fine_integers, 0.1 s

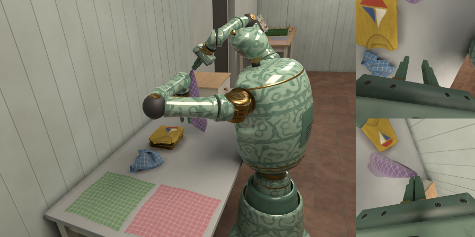R 454 -40 1182, 67 -2 -74, 74 -2 67, 2. L 392 166 972, 1 -8 -100, -99 -15 0, 31. Base. Camera -319 1124 1558, 56 -71 -43, -81 -58 -9
45438,-4004,118151,18153,17658,6715,188,39193,16617,97236,23368,-20181,994,3118,0,0,0

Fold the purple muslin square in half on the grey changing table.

45436,-4006,118155,18155,17659,6714,392,39197,16609,97236,23368,-20181,995,3118,1,-45,8
